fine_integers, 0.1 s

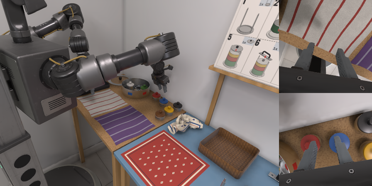R 661 -325 905, 38 -10 -92, -26 -97 0, 36. L 332 0 908, 8 0 -100, 0 -100 0, 46. Base. Camera -222 -756 1418, 71 50 -49, 59 -80 5
66149,-32512,90490,30023,-4010,6157,3631,33182,8,90821,31387,-38,1320,4607,0,0,0

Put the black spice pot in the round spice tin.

65149,-37551,90415,29852,-3985,6762,3631,33189,5,90813,31394,-38,1320,4607,1,0,-1
